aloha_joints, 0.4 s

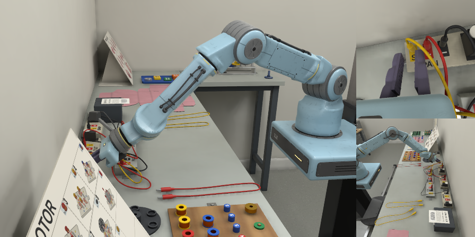R joints -26 64 -14 73 -136 15 -29, 818 206 80, 83 0 -55, 0 -100 0, 18. Torso joints 529. Base. Camera 711 1104 511, -14 -93 -33, -99 14 2
[-0.457, 1.109, -0.236, 1.276, -2.376, 0.258, -0.506, 0.26, 0.529, 0.000, 0.000, 0.000]

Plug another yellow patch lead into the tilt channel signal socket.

[-0.379, 0.849, -0.194, 1.548, -2.352, 0.186, -0.368, 0.25, 0.529, 0.000, 0.000, 0.000]
